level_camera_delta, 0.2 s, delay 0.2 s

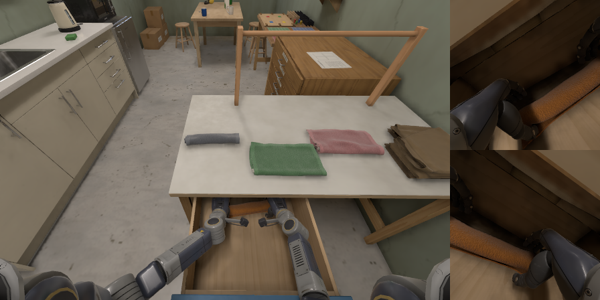R 195 804 364, -15 95 26, 0 -27 96, 65, tips 15 7 124, 21 86 125, 4 86 125, -13 87 122, -27 87 110. L 11 804 363, 15 95 25, 0 26 -97, 68, tips 15 -3 123, 21 -86 125, 4 -87 125, -12 -87 122, -28 -89 109. Base. Head 0 48. Camera 1415, 0 74 67, 100 0 0

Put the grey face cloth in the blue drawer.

R500497501500500500501t500500500i500500500m500500500r500500500l499504499 L500498500500500500496t500497501i500499500m500500500r500501500l500501501 B500500500 E500500
